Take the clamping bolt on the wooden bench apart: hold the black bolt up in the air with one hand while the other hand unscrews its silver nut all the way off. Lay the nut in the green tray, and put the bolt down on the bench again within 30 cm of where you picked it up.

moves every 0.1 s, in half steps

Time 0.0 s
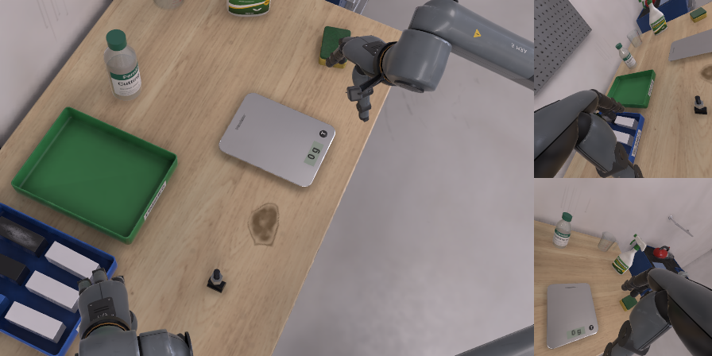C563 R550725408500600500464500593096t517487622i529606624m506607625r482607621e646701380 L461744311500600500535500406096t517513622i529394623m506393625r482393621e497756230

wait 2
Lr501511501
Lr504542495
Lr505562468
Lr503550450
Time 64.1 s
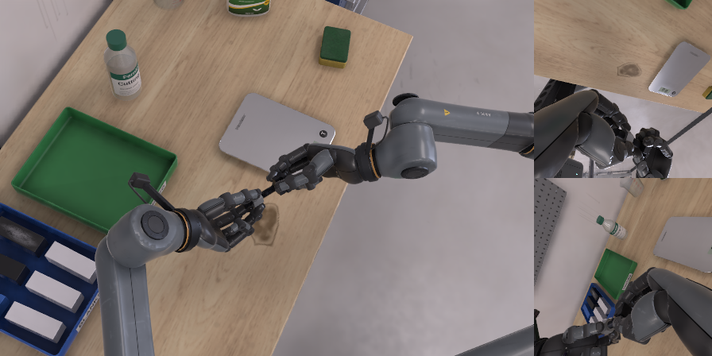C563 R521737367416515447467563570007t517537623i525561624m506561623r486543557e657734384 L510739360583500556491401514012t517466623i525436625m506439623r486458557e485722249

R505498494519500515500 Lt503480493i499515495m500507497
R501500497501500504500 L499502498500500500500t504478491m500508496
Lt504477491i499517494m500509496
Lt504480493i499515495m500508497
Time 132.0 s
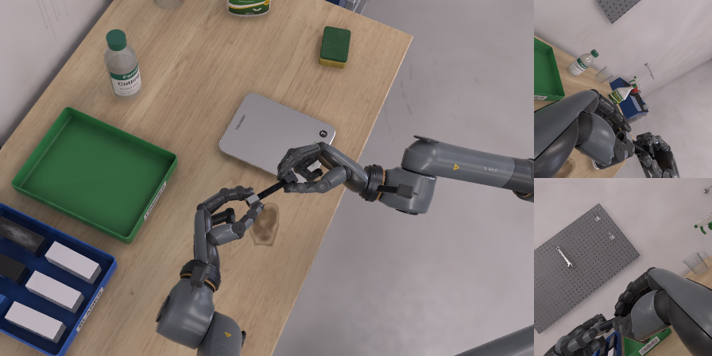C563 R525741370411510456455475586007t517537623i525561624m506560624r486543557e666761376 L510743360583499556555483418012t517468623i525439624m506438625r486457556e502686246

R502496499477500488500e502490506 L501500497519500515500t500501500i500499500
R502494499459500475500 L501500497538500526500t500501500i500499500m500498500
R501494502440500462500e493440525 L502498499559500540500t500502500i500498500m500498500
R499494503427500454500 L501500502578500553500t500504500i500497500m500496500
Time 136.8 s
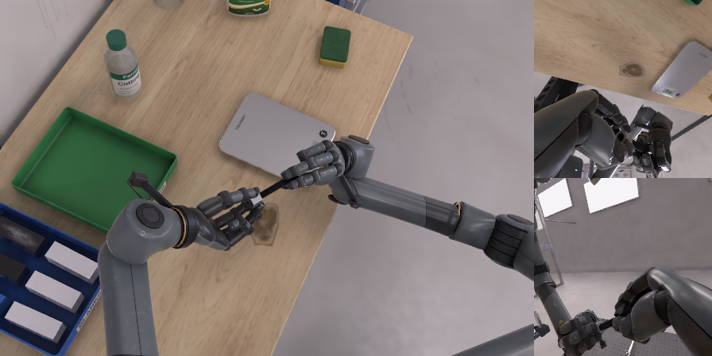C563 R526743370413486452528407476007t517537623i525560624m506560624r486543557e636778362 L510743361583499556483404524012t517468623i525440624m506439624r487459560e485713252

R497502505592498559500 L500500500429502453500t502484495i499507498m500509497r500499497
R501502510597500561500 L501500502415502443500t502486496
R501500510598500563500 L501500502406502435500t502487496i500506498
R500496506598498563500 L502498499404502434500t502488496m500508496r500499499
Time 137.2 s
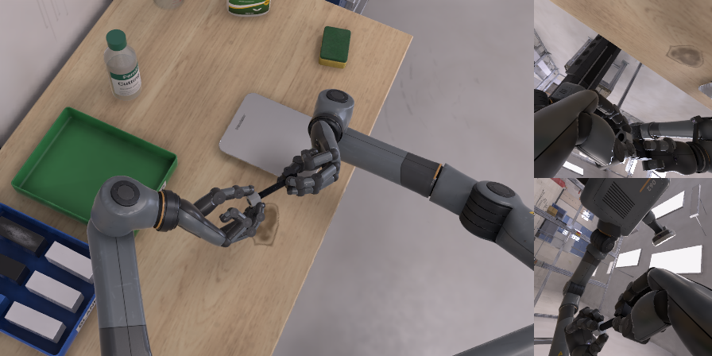C563 R526743371420485442559463428007t517537623i525560624m506560623r486543557e619756368 L510743362583500556452448571012t517468623i525440625m506439625r487459557e481733267

R499494504597498561500 L501498496404502434500t502490497i500505498m500507497
R499492504599500561500 L501498496404502434500t501490497r500499499
R501492504597500561500 L499498498406500435500t501488496i500506498m500508497e502524506
R504492505600500563500 L502500499404500434500t501485495i499507498m500509496
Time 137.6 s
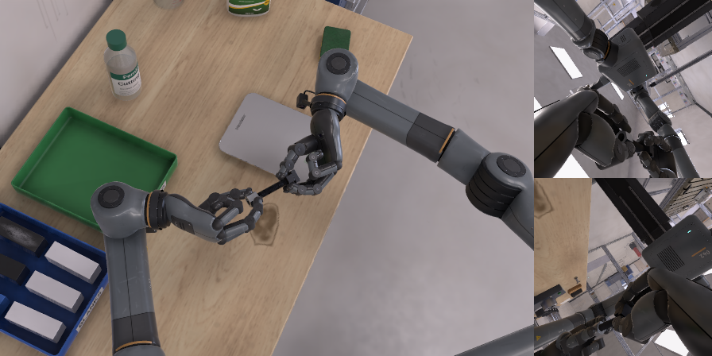C563 R525743371425493434557545431007t517537623i525560624m506560623r486543557e620741374 L510743361583500555447531579013t517468623i525440624m506439625r486457556e481741273

R503494503600500563500 L501500497404500434500
R503492501597502561500 L499500496404500434500t502484495
R504492499598502563500 L499500496402500435500e500470446
R506492498598500563500 L499498496402498435500t502485495
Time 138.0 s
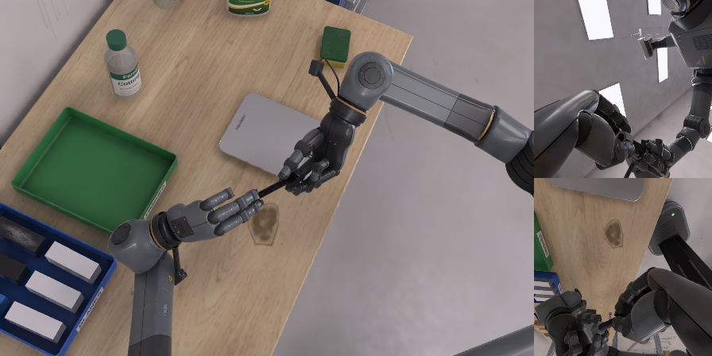C563 R525742372425505434527594478007t517537623i525561624m506560624r486543557e638736382 L510743361584500555474588540012t517468623i525440624m506439625r486457556e481739264

R508492498598500563500 L501498496404498434500
R508494498598502563500 L501500497404498434500
R507494496596502564500 L499500498402500437500
R507494496596500564500 L499500498402500437500
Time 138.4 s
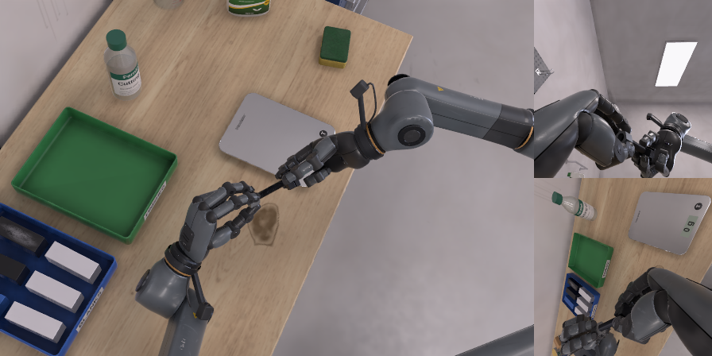C563 R525741372420516443476580555007t517537623i525561624m506560624r486543557e656736384 L510743361584499555526589462012t517468623i525440624m506439625r486457556e483722253

R509496495593500563500 L501500497402498437500
R510498493586500559500 L501500497402498437500
R510498491583498557500e532576481 L501500497405500440500e565382479
R508498491583498557500e517630461 L501502497408500441500
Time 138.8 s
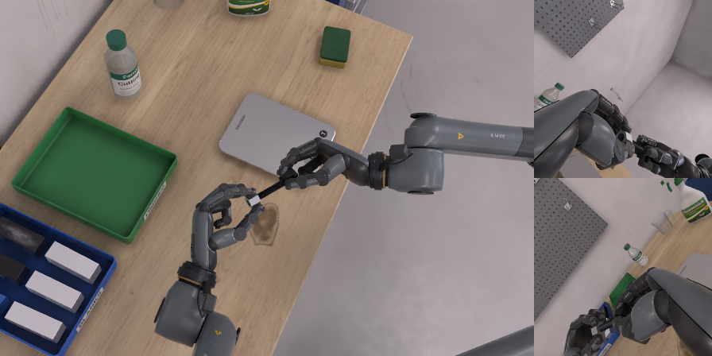C563 R526741371414515451455523586007t517537623i525560624m506560624r486543557e665744382 L510743360583499555552533421012t517468623i525440624m506439625r486457556e494696248

R506500494568500548500e508630453 L499502496426500452500
R505500496536502526500 L497502499461498477500t502486496
L497500499487500493500
hold
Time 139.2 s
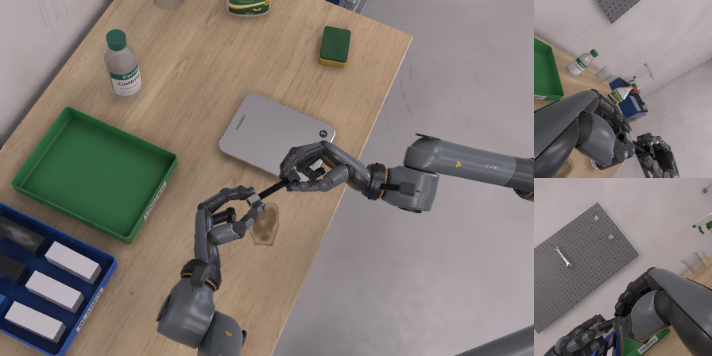C563 R526741371411510456455476586007t517537623i525560624m506560624r486543557e666761376 L510743360583499556555483418012t517468623i525440624m506439625r486457556e502686246

hold
hold
R504496501496500499500 L501502497501500504500t501493498i500503499m500505498
R504496501488500495500 L501502497507500508500t500499500i500501500m500501500
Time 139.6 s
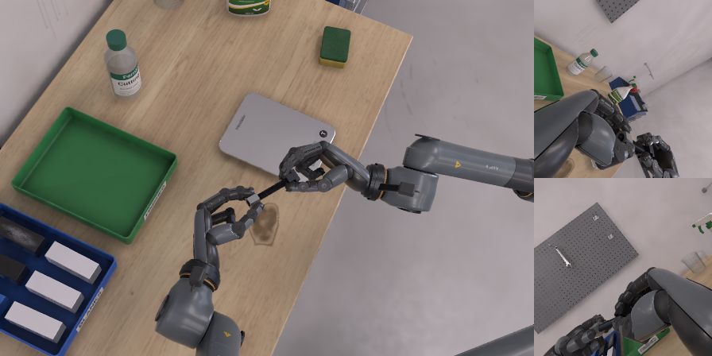C563 R526741370411510456455477586007t517537623i525560624m506560624r486543557e666761376 L510743360583499555555484418012t517468623i525440625m506439625r486457556e502686246

R503496501472500486500 L499502498524500517500t500501500i500499500m500499500
R501496502454500475500 L499500498543500528500t500501500i500499500m500498500
R498496501438500463500 L499500498565500545500t499502500i500498500
R499496503427500454500 L500502500583500556500t500502500i500498500m500498500
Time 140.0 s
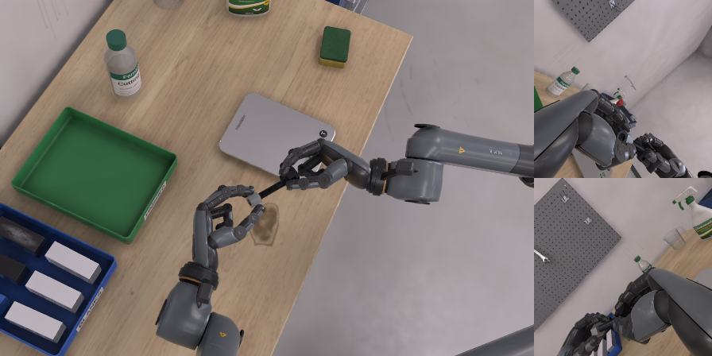C563 R526741371413512453454512588007t517537623i525560624m506560624r486543557e665751380 L510743360583500555554520418018t517471623i525436625m506436625r486457556e495694247

R497498505418500446500 L503502501590500559500t500508500i501492499m500492499r500501503
R497498505410500442500 L503502501593500561500i501491499m500490499r500502506
R499498503408498441500 L501502502593500561500i501493500m500493500r500503507
R499498503406498442500 L503502501593500561500r500501506
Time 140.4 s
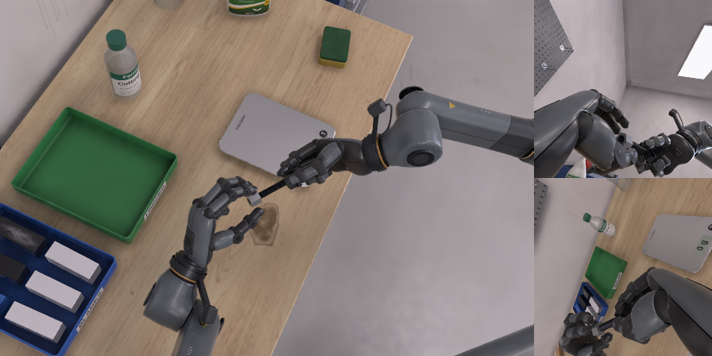C563 R526741372419516444474576559007t517537623i525560624m506560624r486543557e657741383 L510743361583500555529585456034t517478623i526428624m506427624r487460562e484718252

R499500503406498442500 L503500501593500561500r500500504e479596547
R498502501408500441500 L503500501592500559500m500501500
R498504501408500441500 L501500504590500559500r500500502
R498504501407500439500 L501500502591500561500r500500501
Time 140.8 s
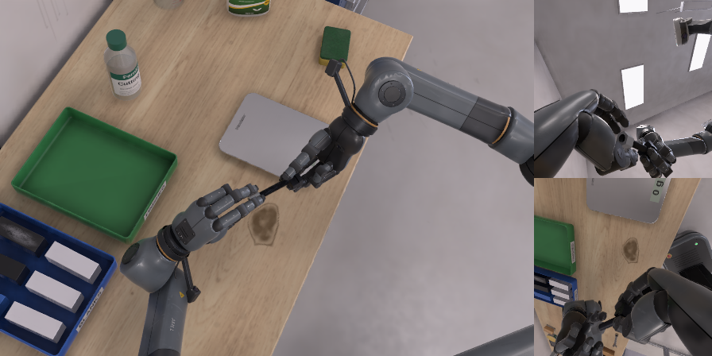C563 R526742372424509435515599496007t517537623i525560624m506560624r486543557e641738382 L510743361583499556486597521035t517479623i526427625m506427625r487460566e481737262

R499504498405500440500 L503498501591500563500
R499504496406500442500 L503498501591500561500e499510549
R501508496405500440500 L501496502591500561500
R502508493407500439500e436520464 L501496502589500562500
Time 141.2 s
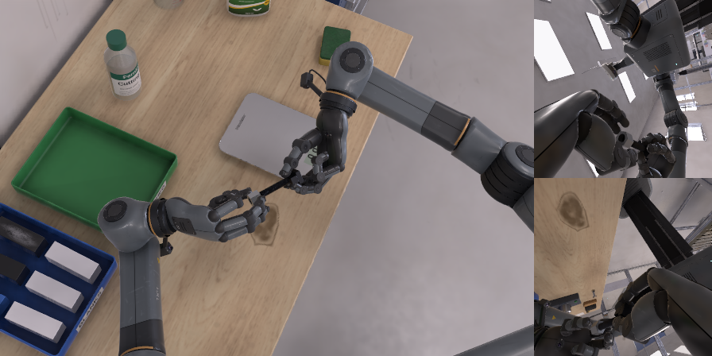C563 R526742372426497433553558438007t517537623i525560624m506560624r486543557e623741376 L510743362583499556451547574035t517479623i526427625m506428625r487460567e481740272

R502506493408500441500e454528466 L501496502589500562500
R502504493408500441500 L502496499591500561500
R504504492408500441500 L502496499591500561500
R504502492408500441500 L502496499591498561500
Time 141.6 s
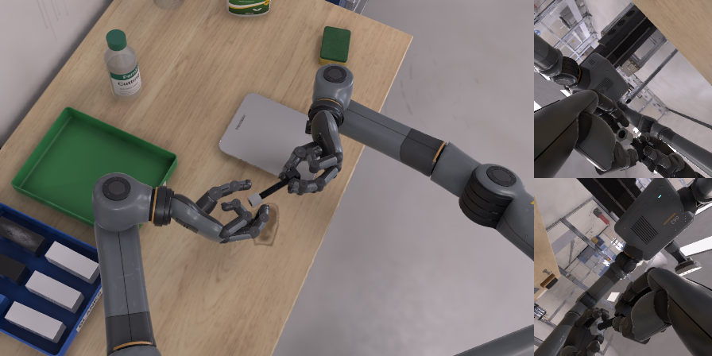C563 R526743371422488439562482424007t517537623i525560624m506560624r486543557e617750370 L510743362583499556447468579035t517479623i526427625m506428625r487460567e481735271

R506500494406500442500 L501498497591498563500
R506498494406500442500 L501498497589500562500e511428427
R506496494408502441500 L501496497580500554500
R506496492408502441500 L501496496570498547500
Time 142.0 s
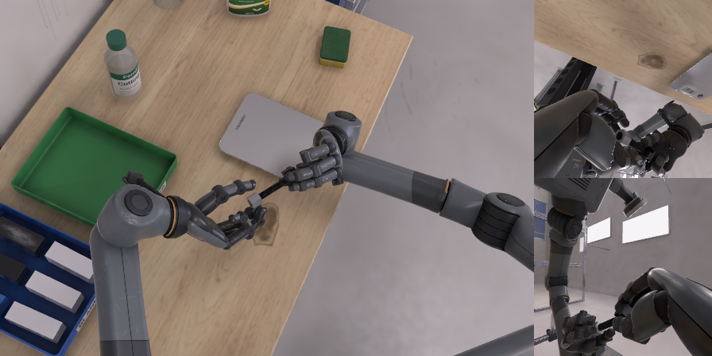C563 R526743371415486449537416461007t517537623i525560624m506560624r486543557e632771366 L510743362583499555475410536035t517479623i526427625m506428625r487460567e483721257

R506496494408500441500 L505498496556500539500
R506494494408500441500t502523490 L508500499548500533500
R505494496408502441500 L503502503556498537500
R502494499415502443500 L494500502563496539500
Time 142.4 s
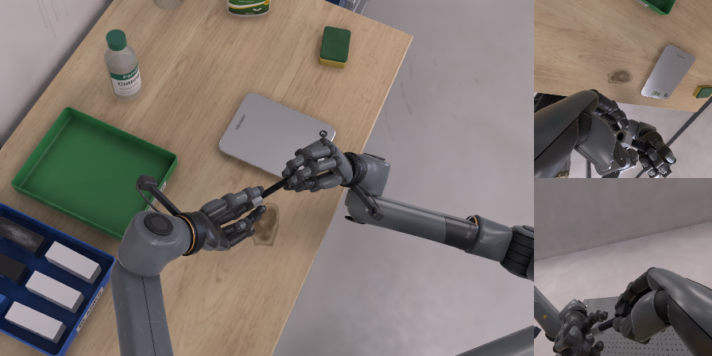C563 R527742370411492455500402518007t516537623i525560624m506560624r486543557e650787356 L511743361584500554499400502035t517479623i526427625m506428625r487460567e495694249

R501496497447502464500 L492500496542496527500
hold
hold
hold
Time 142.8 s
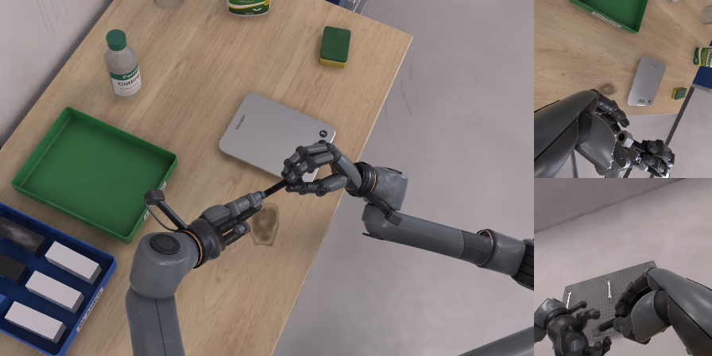C563 R527742370409497458480415548007t516537623i525560624m506561624r486543557e654790353 L510743361583500555515404478035t517479623i526427625m506428625r487460567e498690246

hold
R501498497500500500500
Lt499495500i499506500m500506500
R499500498503502503500t504523491i499487495 L499498498497500499500t499489500i499511500m500511500
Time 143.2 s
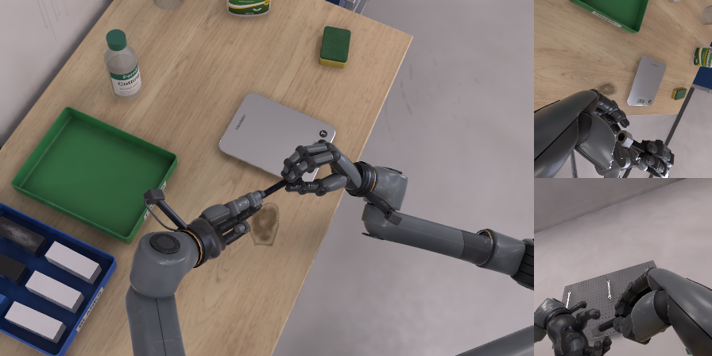C563 R527742370409497458480415548007t516537623i525560624m506561624r486543557e654790353 L511743361583500555515404478032t517478623i526429625m506429625r487460567e498690246

R499500498508502504500 L500500500494500495500t500492500i499509500m500508500
R500500500508500504500 L500500500494500495500t501493499i500504499m500503499r500500499
R500498500508500504500 L500498500494500495500t500501500i500503500m500502500r500500501
R502500499506500505500 L500498500495500497500t501495499i500505499m500504499r500500499
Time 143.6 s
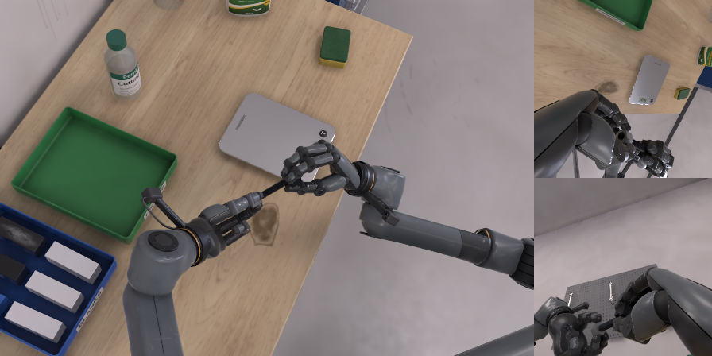C563 R527742370409497458483412544007t516537623i525560624m506560624r486543557e654789353 L510743361583500556512402482017t517470623i525437625m506437624r487460566e498691246

R502500499506500506500 L500500500495500497500t501488497i499508498m500507498r500500497
R500500500508500506500 L502500499494500495500t501486496m500506497
R500500500521500514500 L500500500484500488500t502484495i499507498m500507497r500500497
R500502500545500530500 L501500502466502477500t502483494i499508497m500508496r500500497e476522522
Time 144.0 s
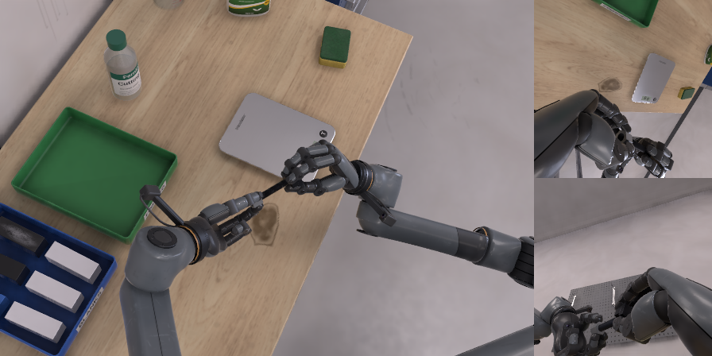C563 R527742370409495458489407536007t516537623i525560624m506560624r486543557e652789354 L510743361583500556507401489013t517468623i525439624m506438624r487460563e497692248

R499504503568500543500 L501500502455502470500r500500497
R495506504582498554500 L498498501455502470500t502482494i499510497m500510496r500500497e444600516
R495504504593498561500 L496498499454500466500t503478492i499511496m500512495r500500497e434654517
R495504504598498563500 L493500498444498463500t503476491i499512496m500513495
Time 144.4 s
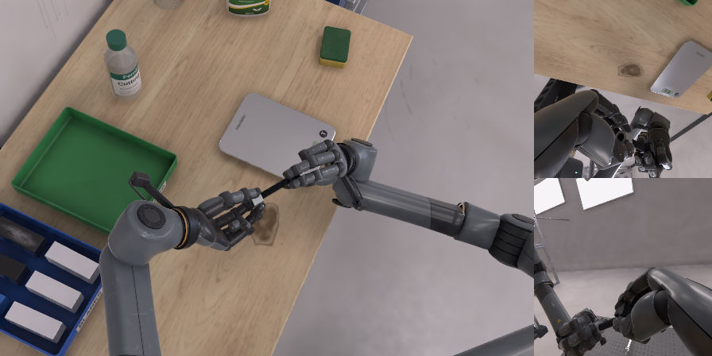C563 R527743370412487454520403489007t517537623i525560624m506560624r486543557e638778362 L510742361583500555488402517012t516468623i525440624m506438624r487460560e486711252

R495502506598500563500 L497500499431502455500t503477492r500499498
R501500508598500563500 L503500501417502444500t503479492i499511496
R503500510598500563500 L503500503409502439500t503481493i499510497m500512495r500499499
R501496508600498563500t504524490 L502498499404502436500t502484495i499509498m500510496r500499499
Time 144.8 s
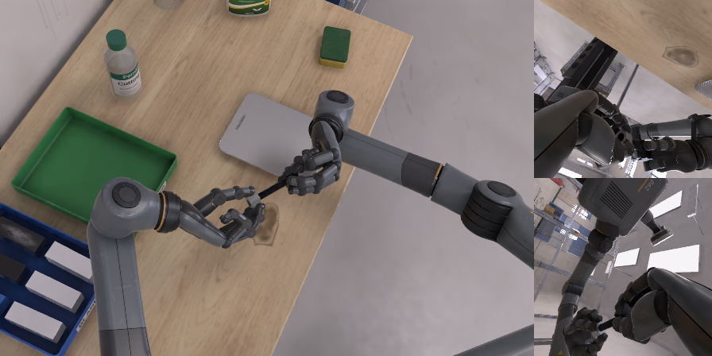C563 R526744371420484442559462429007t517537623i525560624m506560624r486543557e620757368 L510743361583500556453444568012t517467623i525440624m506438625r487459557e481732266

R497494505599498561500 L499498498404502434500t502486495i499508497m500509496r500499499
R499492504599500561500 L499498496405502433500t501487496i499507498m500508497r500499499
R502492506600500563500 L501498497406500435500t501489497i500506498m500507497
R504492505600500563500 L501500497404500436500t501489497i500505498
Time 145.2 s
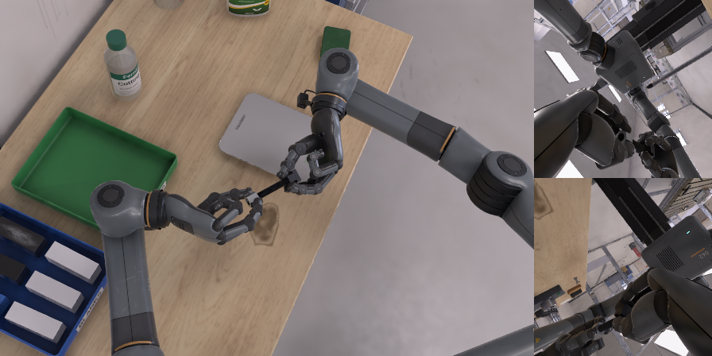C563 R525743372425492434560536428007t517537623i525560624m506560624r486543557e621741374 L510743361583500555445516582013t516468623i525440625m506438625r486457556e481741273

R503492503597500561500 L501500497406500435500t501489497
R503492501598500563500 L501500496405500433500
R504492499600500565500e596476532 L499500496404500434500t502488496
R506492498598502563500e596482524 L499498496404500436500t502487496i500506499m500508497
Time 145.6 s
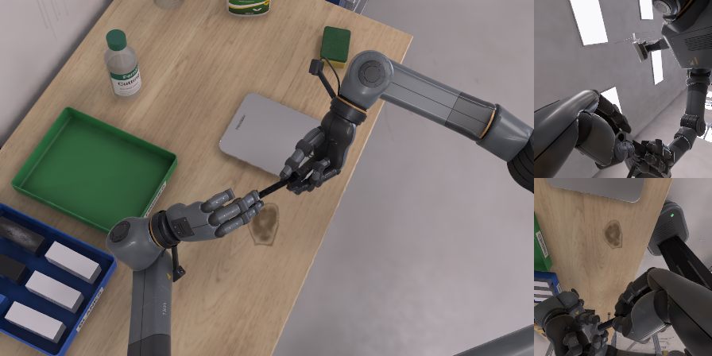C563 R525742372426506433527594478007t517537623i525560624m506560624r486543557e639735382 L510743361583500555471585544013t516469623i525440624m506438625r486457556e482741265

R508492498598502563500 L501498497402500435500t502486495i500506498
R508492498598500563500 L501500497404498436500t502485495m500509496
R507494496598500565500 L501500497404498436500m500508496
R507496496596500564500 L501500497404500436500
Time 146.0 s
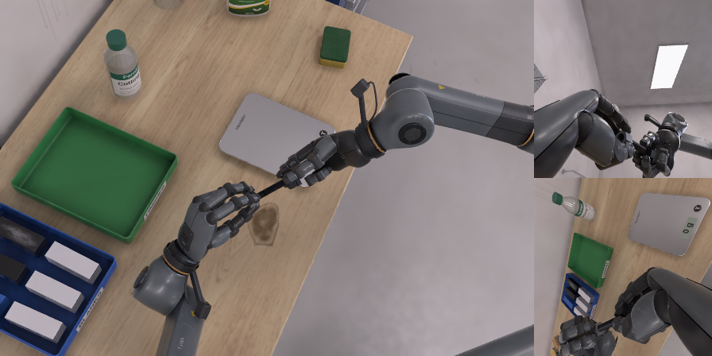C563 R525741372420516442476580555007t517537623i525560624m506560624r486543557e657734384 L510743360583499555523592467012t516468623i525441624m506439625r486457556e483725253

R508496493593500561500 L501500497403500439500t502484495i500506498m500509496
R508496493583500557500 L501500497405500440500
R508498491578498555500e531578484 L501500497407500439500t503483495i500507498m500510496e562370484
R508500491581498556500e518638465 L501500497405500440500
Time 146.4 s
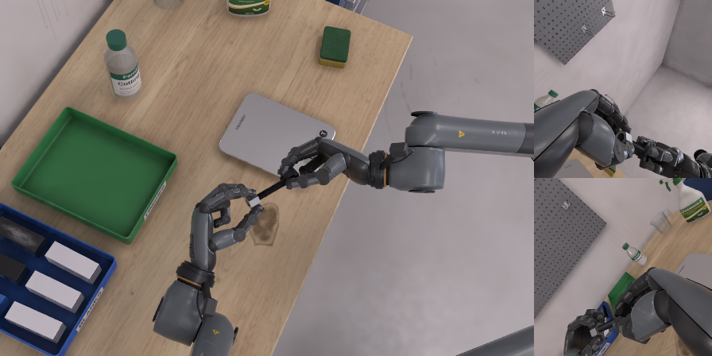C563 R526741371414516451455525586007t517537623i525560624m506560624r486543557e666741383 L510743360583499555551542424012t516468623i525441624m506439624r486457556e493698249

R506500494570500549500e510644453 L499500498419500450500e565412486
R506498498536502528500e502586466 L501500497456500474500t502485495
R502498499510502512500 L499500498487500492500t502486496i500506498m500509496
R499498498 Lt501487496
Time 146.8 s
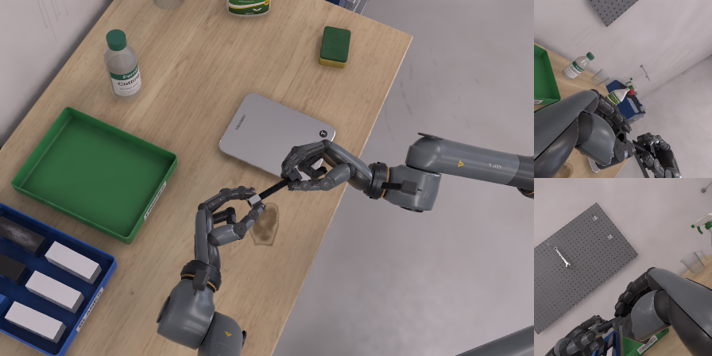C563 R527741371411510456455476586007t517537623i525560624m506560624r486543557e667760376 L510743360583499556555488417012t517468623i525440624m506439625r486457556e501686247

R499498498498500501500 Li500505498m500508496
Lt501488496
hold
R504498499496500501500 L501500497501500504500t501493498i500503499m500505498
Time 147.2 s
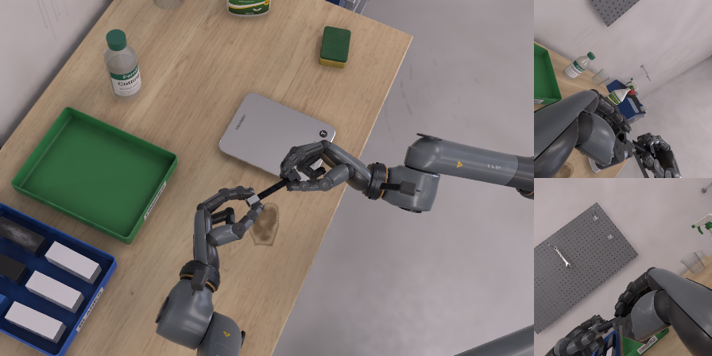C563 R526741371411510456455476586007t517537623i525560624m506560624r486543557e667760376 L510743360583499556555488417012t517468623i525440624m506438624r486457556e501686247

R502498499493500498500 L499500498504500505500t500499500i500501500m500501500
R502496499485500492500e499496503 L499500498513500508500t500501500i500499500m500499500
R503496501469500481500 L499500498531500519500t500501500i500499500m500499500
R501496502451500471500 L502500499551500534500t500502500i500498500m500498500
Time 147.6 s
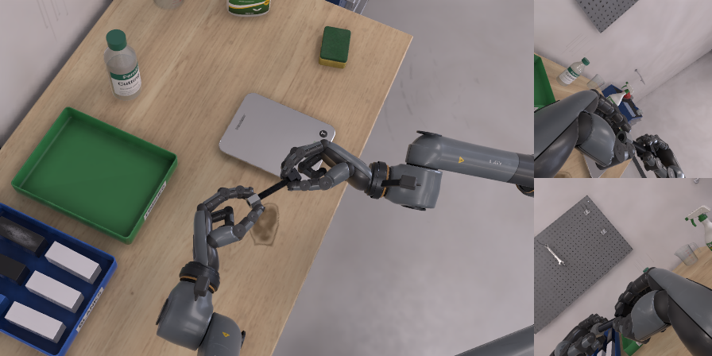C563 R527741371411512455454490588007t516537623i525560624m506560624r486543557e667757378 L510743360583499556556501417016t517470623i525438625m506437625r486457556e499689247

R497496503437500461500e487438525 L500500500573500550500t500502500i500498500m500498500
R495498504429500453500 L500502500586500559500t500507500i501492500m500493500r500501503
R495498506420500448500 L500502500590500559500t500508500i501490500m500491499r500501505
R497498505413500444500 L501502502592500559500i501493500m500493500r500500506
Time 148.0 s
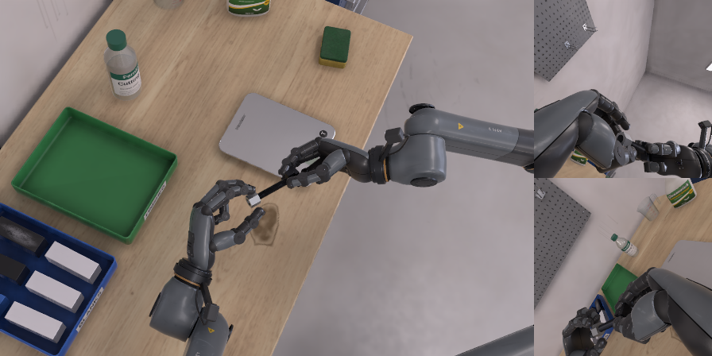C563 R526741372416516449462549578007t516537623i525560624m506560624r486543557e662745382 L510743360583500556541567438029t517476624i526430625m506430625r487458559e487710250

R499498503410500442500 L503502501592500559500m500497500r500501506
R499500504408500441500 L503500501593500561500r500501505
R497502505408498441500 L501500502591500561500
R497504503408498441500 L501500502591500561500r500501502
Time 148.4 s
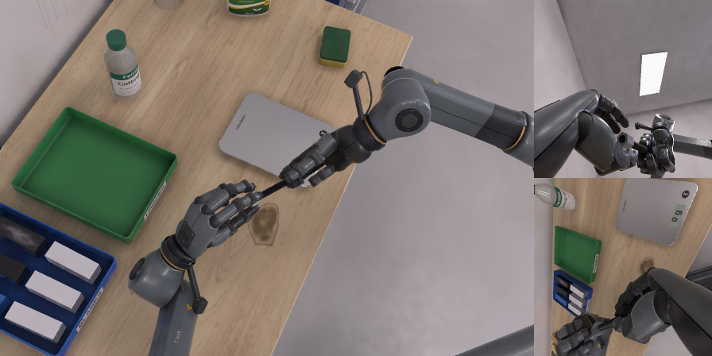C563 R526741373423513438495596526007t517537623i525560624m506561624r486543557e648740383 L510743361583500556501600499035t517479623i526428625m506427625r487459565e482733258

R498504501408500441500 L501498502590500559500e496554560
R500506500407500439500 L503498501591500561500
R502506499407500439500 L503498503591500561500
R501508497407500439500 L501498502591500561500
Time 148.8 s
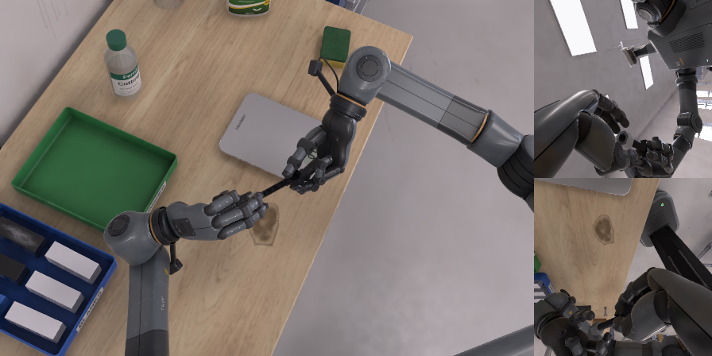C563 R527742373426503432538584461007t517537623i525560624m506561624r486543557e631739379 L510743361583499556461570560035t517479623i526428625m506427625r487460567e481742269

R501510496407500439500e428514464 L501496502591500563500
R501508496408500441500e438520463 L501496502591500563500
R503504495408502441500 L502496499589500562500e494466502
R502504493408500441500 L502496499588500560500
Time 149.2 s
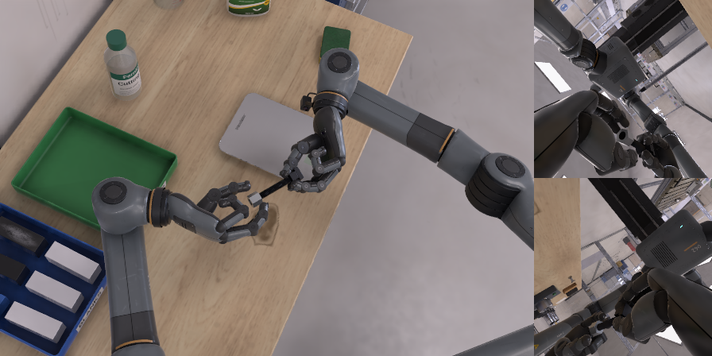C563 R527743372424491435563518424007t517537623i525560624m506561624r486543557e618744372 L510743362583499556444495583035t517479623i526428625m506427625r487460567e481739273

R504504492408500443500 L501494497588500560500
R504504492408500441500 L501496497591498561500
R506500494408500441500 L501498497591498561500
R508498493408500441500 L503498497585500557500e514428424
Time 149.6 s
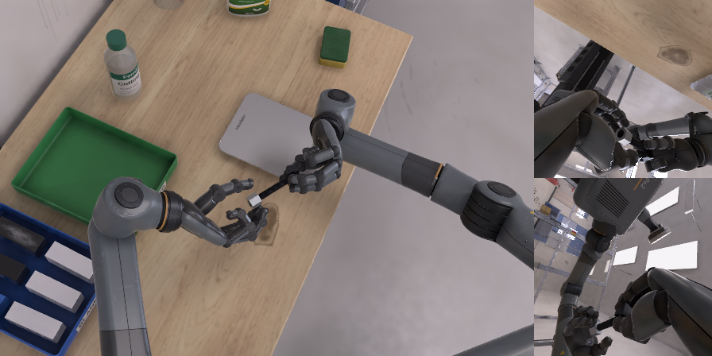C563 R527743371418485444553441439007t517537623i525560624m506561624r486543557e623762367 L510743362583499556463424554035t517479623i526428625m506427625r487460567e481729262

R506496492408502441500 L501496497570500549500
R506496494413502444500 L503496497556500539500e538372448
R505496496424502451500 L506500500542500527500
R505496496432502457500 L505504503532498521500
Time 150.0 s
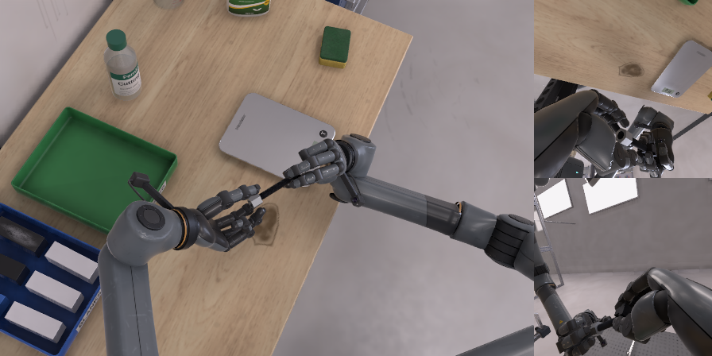C563 R527742371412488453518402490007t517537623i525560624m506560624r486543557e641781360 L511742361584499554490402514035t517479623i526428625m506427625r487460567e489704251

R503496497429502455500 L499502503537496524500
R499494498421502450500 L496498499555498535500
R498494494431502455500 L494500495553498536500
R502496493462500474500 L496500495529498520500
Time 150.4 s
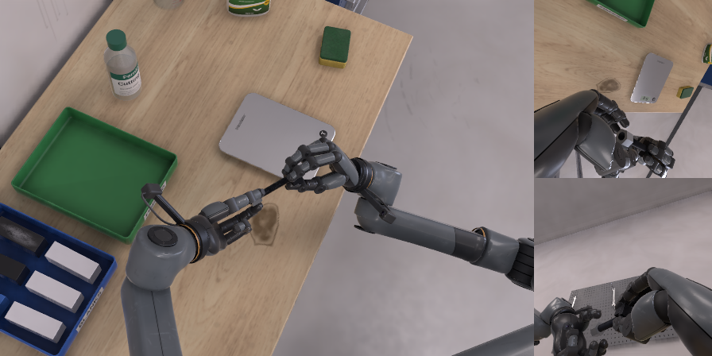C563 R527742371409496458485411542007t517537623i525560624m506560624r486543557e653790352 L511743361584500555513403480035t517479623i526428625m506427625r487460567e498690247

hold
R499500503500502500500
hold
L499498498
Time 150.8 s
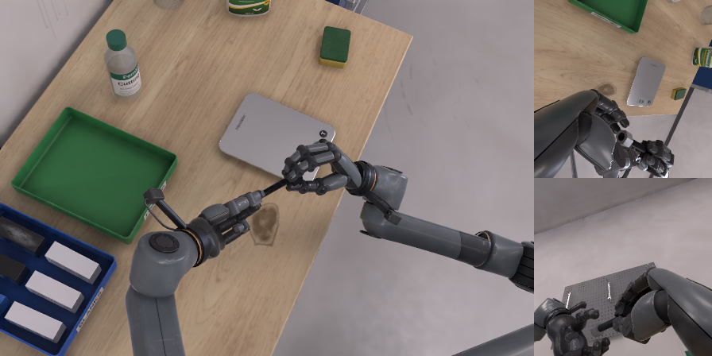C563 R527742371409497459482414547007t517537623i525560624m506560624r486543557e654790351 L510743361583500555515404477035t517479623i526428625m506427625r487460567e498690246

R503496495503500501500 Lt500495500i500505500m500505500
R501498497505500503500 L501498497497500499500t500490500i499510500m500511500
R498500501508500504500 L500500500494500495500t500489500i499511500m500512500
R498500501506500505500 L501502502494500495500t501494499i500503499m500503499
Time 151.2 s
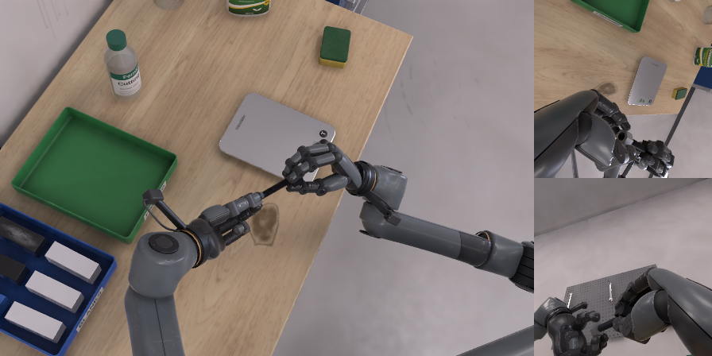C563 R528742370409497458483412544007t517537623i525560624m506560624r486543557e653790352 L510743361583500555513403479018t517471624i525436625m506437625r487460567e498690246

R500500500506500505500 L500500500494500495500t500501500i500502500m500502500
R502498499508500504500 L502498499494500495500t501493498i500505499m500505498r500500499
R502498499508500504500t505524490 L502498499494500495500t502482494i499511497m500511496r500500497
R500500500506500505500 L502500499493500498500t503472489i499515495m500514494
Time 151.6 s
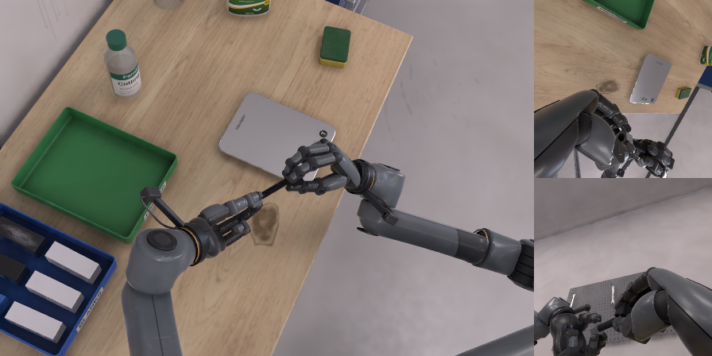C563 R528742371409496458486409540007t517537623i525560624m506560624r486543557e653789352 L510743361583499555510402483013t517469623i525439624m506439624r487460565e498691247

R500502500516500512500 L500500500485500492500i499513495r500500497
R500502500540500527500 L500500500468500479500i499513495m500514494r500500497e479520521
R499502503556500537500 L501500502459500471500r500500497
R497504503556498537500 L499500503465502475500t503476491i499511496m500513494r500500497
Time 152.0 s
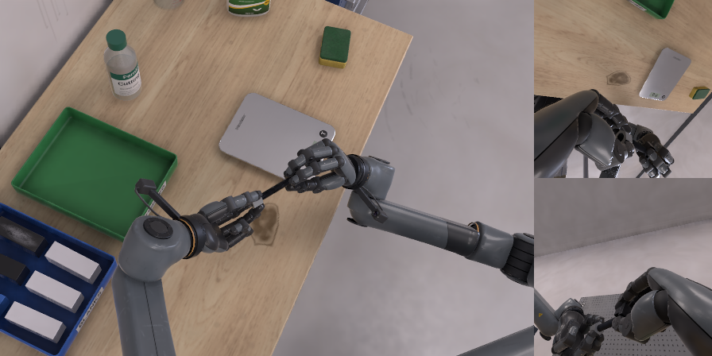C563 R528742371410491457502401516007t517537623i525560624m506560624r486543557e647787355 L511743361583500556497400503011t517468623i525440624m506439624r487460561e494695250

R496504501553498534500 L500498500473502481500t503478492i499510497m500512495r500500497
R498502501551500534500 L499496498476500483500t503480493i499509497m500511495
R500500500558500538500 L499496496471500480500t502482494r500499498
R496502501566500544500 L496500499462500474500t502483495i499508497m500510496
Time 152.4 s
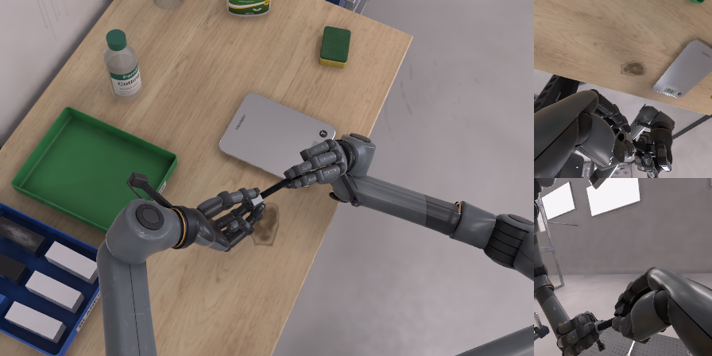C563 R528743371413486453525405482007t518537623i525561624m506560623r486543557e637778362 L510742361583499556485403521012t517468623i525440624m506439624r487460559e485715252

R498502507574498548500 L497502503444502463500t502484495i499507497m500509496r500499499
R499502509581498552500 L499502503425502450500t502485495r500499499
R501500508587500554500 L501500502412502442500t502486495i500506498m500508496r500499499
R500498506587500554500 L499498498409502439500t502485495m500509496r500499499
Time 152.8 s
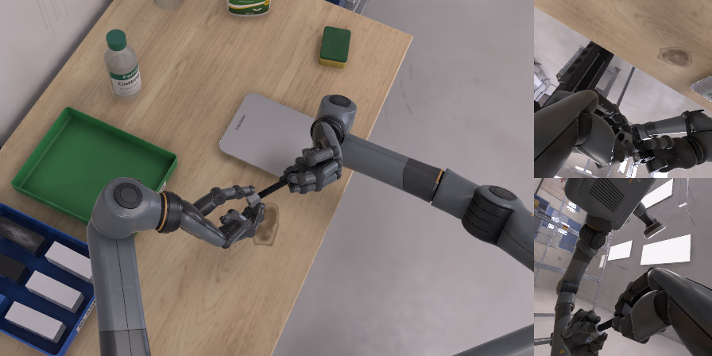C563 R527743371419484443556451433007t518537623i525561624m506560623r486543557e621760367 L510743361583500556456439565012t517468623i525440624m506438624r487458557e481732266

R499494504587500554500 L499498496409502439500t502483495i499508498m500510496
R499494504587498554500 L499498496409500439500t502481493i499510497m500511495r500499500
R502494506587498554500 L499500498409500439500
R502494506587500554500 L501500497409500439500t502482494i499509497e503518495
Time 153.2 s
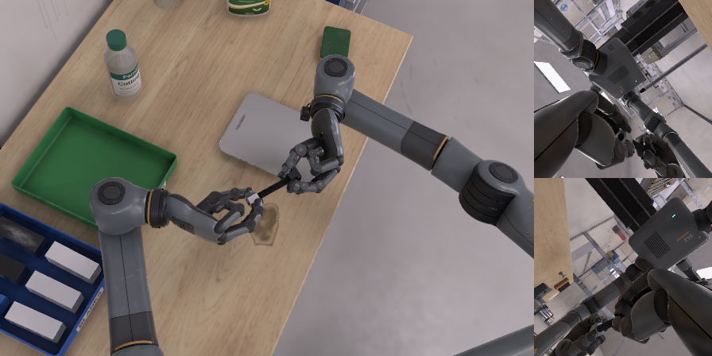C563 R526743372425490435562523425007t518537623i525561624m506560623r486543557e617744371 L510743361583500555445515582012t517467623i525440624m506438624r486457556e481740273

R501494504587500556500 L501500497409500439500t501484495
R503494501587500554500 L499498498409500439500
R503492501587500556500 L499498496409500439500t501485495i499507497m500509496
R504494499587502554500 L499500496412498440500
